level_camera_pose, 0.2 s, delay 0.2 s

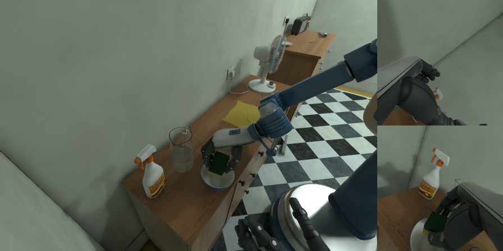R 104 612 449, -22 97 -12, -94 -18 29, 53, tips 22 27 177, 30 101 178, 6 102 178, -18 97 173, -39 99 155. L 199 462 192, -37 -17 91, 89 23 40, 136, tips 21 15 175, 30 -148 177, 6 -149 178, -18 -150 173, -40 -147 146. Camera 761, -1 66 75, 100 2 0
R526653362478597488406482529053t500500500i500500500m500500500r500500500l500500500 L550615298463483591589523540136t500500500i500500500m500500500r500500500l500500500

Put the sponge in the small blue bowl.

R527664361478597487406482529050t498504499i500498500r500499500
